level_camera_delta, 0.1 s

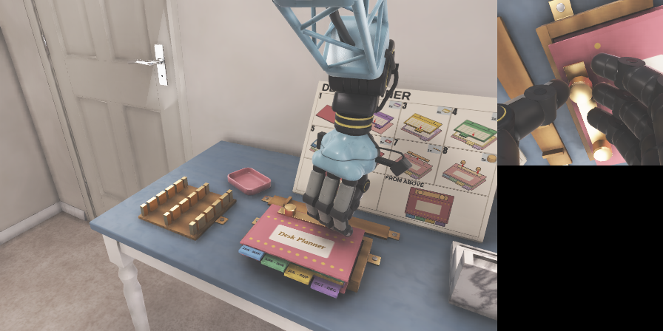R 170 366 500, 0 100 1, -75 0 -66, 21, tips 0 -22 176, 30 19 178, 0 22 179, -30 19 178. Base. Camera 450, -1 46 89, 100 2 0

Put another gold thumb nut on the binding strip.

R500501500500509500485t500503499i500499500m500495499r500499500 B500500500
